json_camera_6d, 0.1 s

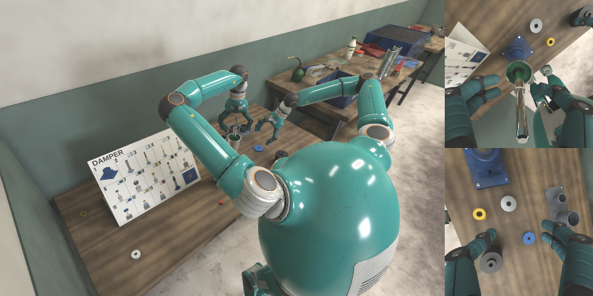R 207 -63 1210, -44 63 64, -44 -77 45, 75, tips 0 -47 146, 12 45 147, -12 46 147. L 52 -77 994, -2 79 61, 100 6 -4, 57, tips 0 37 136, 12 -37 137, -12 -37 137. Base. Camera 921, 5 -75 -66
{"right": {"position": [0.207, -0.063, 1.210], "rotation": [-0.780, 0.085, -0.619, -0.444, -0.772, 0.454], "gripper": 0.075, "thumb": [0.000, -0.047, 0.146], "index": [0.012, 0.045, 0.147], "middle": [-0.012, 0.046, 0.147]}, "left": {"position": [0.052, -0.077, 0.994], "rotation": [0.069, -0.608, 0.791, 0.997, 0.060, -0.041], "gripper": 0.057, "thumb": [0.000, 0.037, 0.136], "index": [0.012, -0.037, 0.137], "middle": [-0.012, -0.037, 0.137]}, "base": [0.000, 0.000, 0.000]}

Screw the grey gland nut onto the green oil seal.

{"right": {"position": [0.190, -0.044, 1.216], "rotation": [-0.664, 0.308, -0.682, -0.640, -0.706, 0.304], "gripper": 0.075, "thumb": [0.000, -0.047, 0.146], "index": [0.012, 0.046, 0.147], "middle": [-0.012, 0.046, 0.147]}, "left": {"position": [0.053, -0.104, 0.974], "rotation": [0.069, -0.609, 0.790, 0.997, 0.060, -0.041], "gripper": 0.057, "thumb": [0.000, 0.037, 0.136], "index": [0.012, -0.037, 0.137], "middle": [-0.012, -0.037, 0.137]}, "base": [0.000, 0.000, 0.000]}
